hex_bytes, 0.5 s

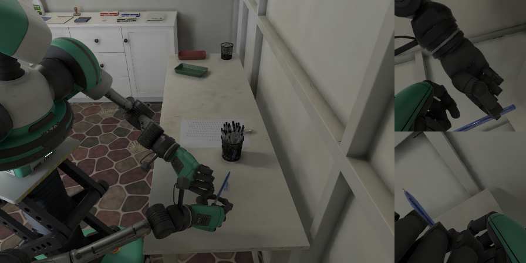R 53 660 573, 24 40 88, 92 20 -34, 0, tips 20 36 107, 21 53 108, 6 45 63, -10 43 56, -22 42 51. L 40 593 571, 87 48 12, -13 -1 99, 13, tips 17 -27 106, 18 -66 107, 6 -43 74, -10 -40 66, -22 -39 59. Camera 1522, -1 59 81, 100 1 0

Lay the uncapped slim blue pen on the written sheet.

800800800800800800FFF8008008008057E17E68008008008008008008008008007DD7CC85E7E27FF839E6C8017DA7F38018277F3800800800800800800800800800
